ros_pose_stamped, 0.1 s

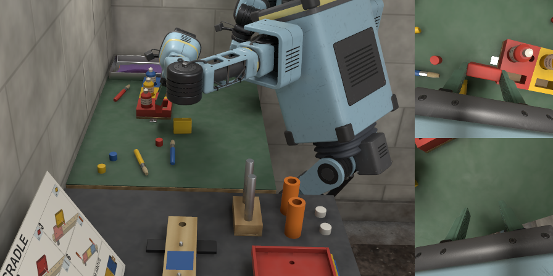R 293 143 141, 21 15 -97, 57 -82 0, 54. L 350 424 110, 25 24 -94, 68 -73 -1, 58. Base. Camera -846 1510 898, 58 -64 -50, -73 -68 3
right_pose: {position: {x: 0.2932, y: 0.1433, z: 0.1414}, orientation: {x: -0.946, y: -0.296, z: -0.124, w: 0.039}}
right_gripper: {position: 0.0544}
left_pose: {position: {x: 0.3498, y: 0.4241, z: 0.1098}, orientation: {x: -0.916, y: -0.361, z: -0.162, w: 0.068}}
left_gripper: {position: 0.0582}
base: {forward: 0.0000, left: 0.0000, turn_left: 0.000}

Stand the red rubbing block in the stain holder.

right_pose: {position: {x: 0.2934, y: 0.1432, z: 0.1415}, orientation: {x: -0.946, y: -0.296, z: -0.124, w: 0.040}}
left_pose: {position: {x: 0.3692, y: 0.3971, z: 0.1078}, orientation: {x: -0.916, y: -0.361, z: -0.161, w: 0.067}}
left_gripper: {position: 0.0548}
base: {forward: 0.0000, left: 0.0001, turn_left: 0.000}
